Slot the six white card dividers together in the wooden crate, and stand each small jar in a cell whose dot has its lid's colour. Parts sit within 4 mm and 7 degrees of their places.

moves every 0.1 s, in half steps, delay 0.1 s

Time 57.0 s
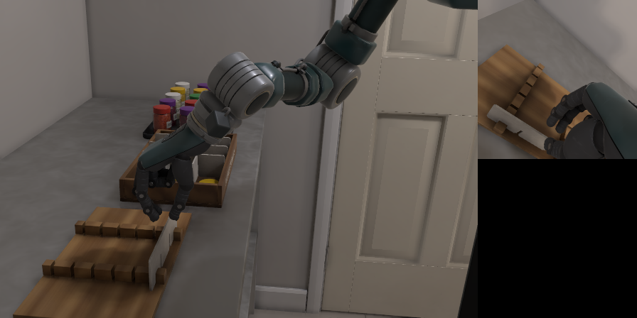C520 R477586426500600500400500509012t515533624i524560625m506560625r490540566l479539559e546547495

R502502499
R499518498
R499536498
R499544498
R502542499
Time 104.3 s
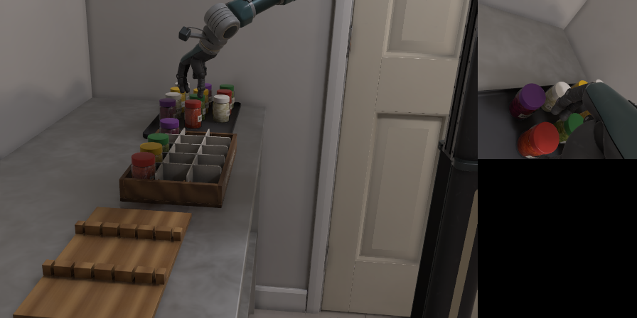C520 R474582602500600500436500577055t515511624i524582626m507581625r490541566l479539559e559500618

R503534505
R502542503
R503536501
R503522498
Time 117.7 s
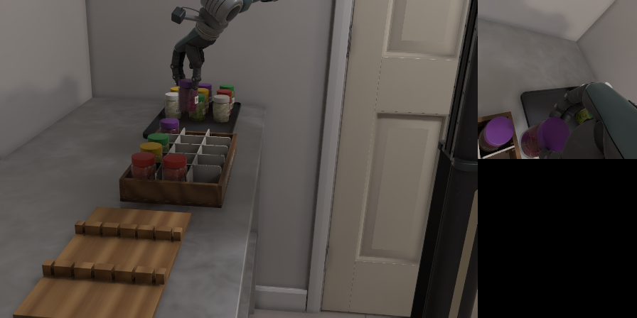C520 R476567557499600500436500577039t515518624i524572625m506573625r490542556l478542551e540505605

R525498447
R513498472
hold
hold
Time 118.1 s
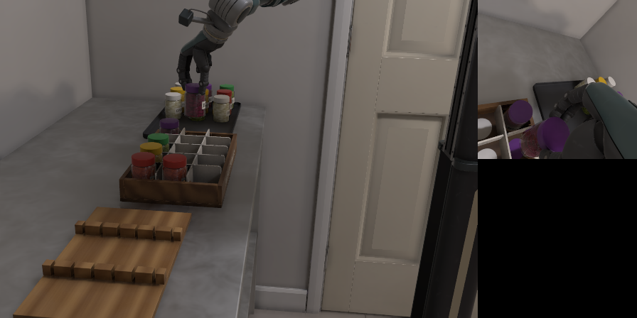C520 R479567550500600500436500577039t515518624i524572625m506573625r490542556l478542551e538508602

hold
R503514501
R502532503
R504546502
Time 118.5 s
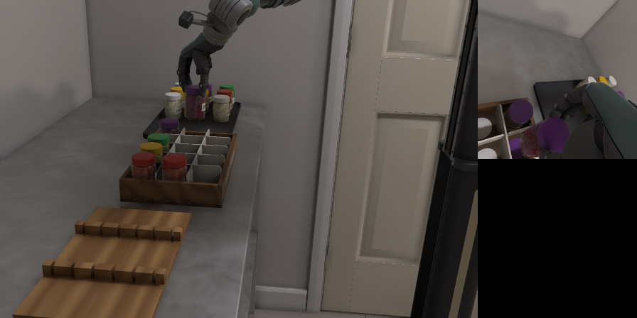C520 R479570551500600500436500577039t515518624i524572625m506573625r490542556l478542551e538508601

R503552501
R502558499e503518491
R501556497e500516490
R501546497
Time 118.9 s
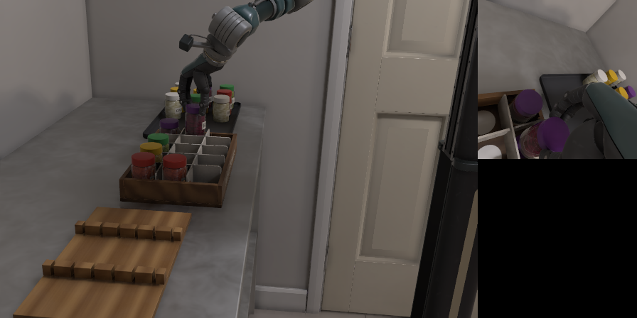C520 R479582551500600500436500577039t515518624i524572625m506573625r490542556l478542551e540512600

R503536498t500515497r500501500
R503524498
R503514498
R501506497
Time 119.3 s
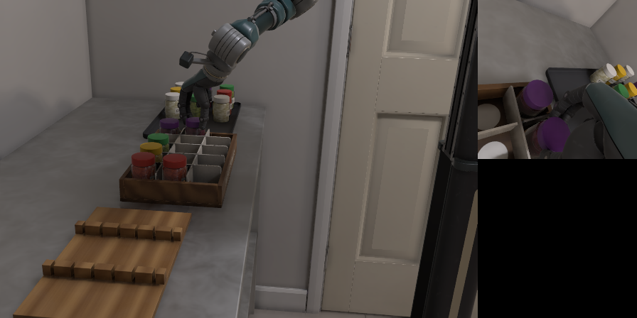C520 R479589551500600500436500577039t515518624i524572625m506573625r490543556l478542551e540516598

R501504497
R502502499
hold
hold
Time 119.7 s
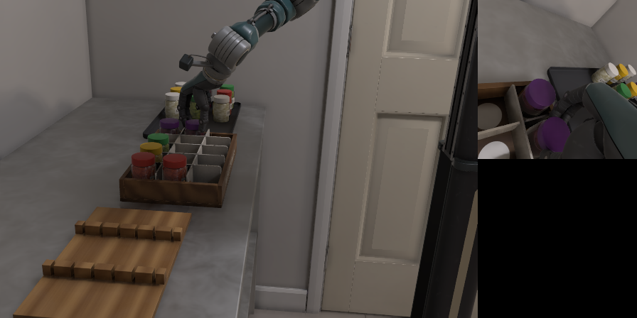C520 R479590551500600500436500577039t515518624i524572625m506573625r490543556l478542551e540516597

Rt500507499i500497499m500496499
R503498498t500500501i500499500m500499500
Rt500499500i500501500m500501500
Rt500499500i500502500m500502500
R502498499t500499499i500503500m500503500
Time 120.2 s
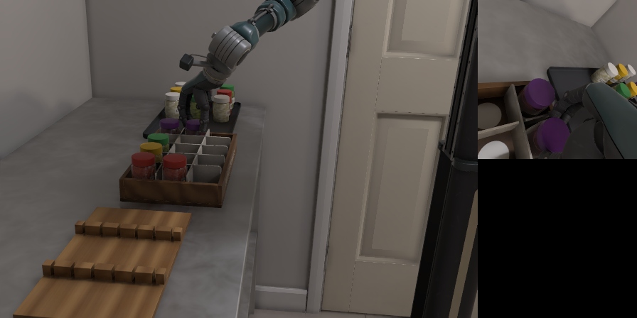C520 R479590551500600500436500577043t515516625i524573625m506574625r490543556l478542551e540516598

R502494499t500498500i500503500m500503500
R501476497t500495500i500508500m500507500r500499502l501498502
R503454501r500498506l500499502
R507444524t500498500r500500505l500498505
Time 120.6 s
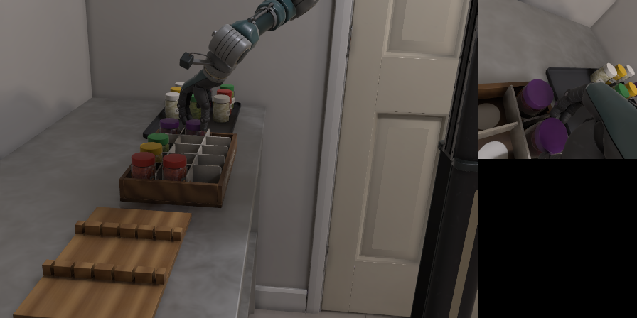C520 R479588551500600500436500577049t515513624i524577625m506578625r490542557l478541552e540515598

R513450552r500500503e524458549
R519472579t500501500r500500502e541456557
R521492595r500500502l501500502e555460560
R523504602r500500502e561462555
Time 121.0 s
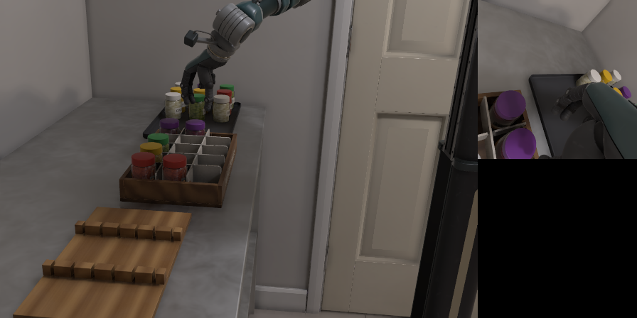C520 R482579561500600500436500577056t515511624i524582625m506582625r490541562l478539556e546508607

R523506602r500500502l501500502e562462550
R522506601e561462543
R522506601r500499501e560462539
R523506602r500499501l500500501e556462532
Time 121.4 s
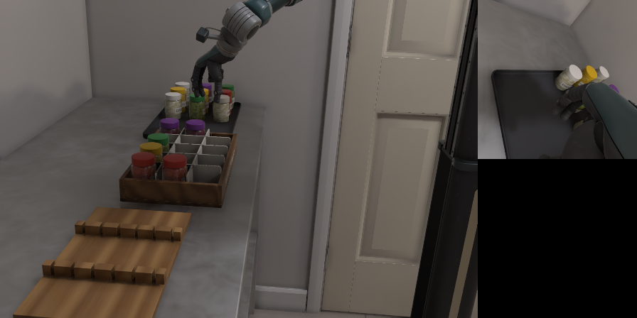C520 R486580584500600499436500577055t515512624i524582625m506582625r490541565l479539559e559500618

R523504602
R522504601
R522504596503500501500
R518504577
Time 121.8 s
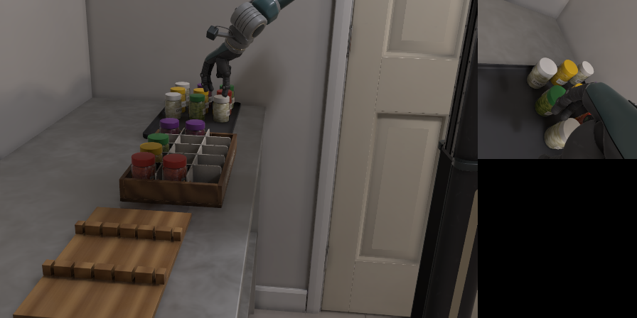C520 R491581606500600499436501577055t515512624i524582625m506582625r490540566l479539560e571492624

R511502553
R507500524500500500500
R504498507
hold
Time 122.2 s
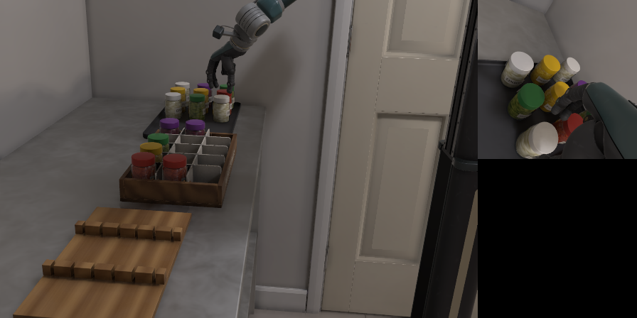C520 R494582619500600500436500577055t515512624i524582625m506582625r490540566l479539560e576489626

hold
hold
R502516499
R500534500
R500542500
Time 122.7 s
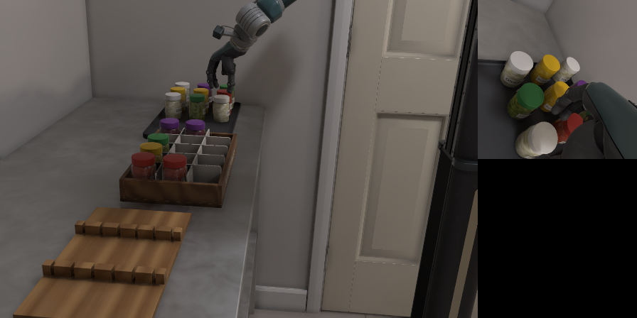C520 R494583619500600500436500577055t515512624i524582625m506582625r490540566l479539560e575489626

R499536498
R502522496
hold
hold
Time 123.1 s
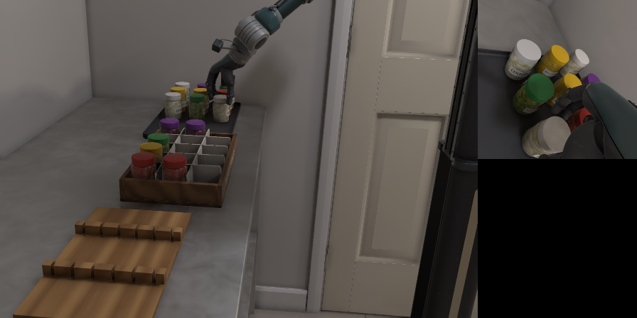C520 R494591619500600500436500577055t515512624i524582625m506582625r490540566l479539560e573493624

R502498499
Rt500503500i499497500m500497500
Rt500505500i499495500m500495500
Rt500505500i500495500
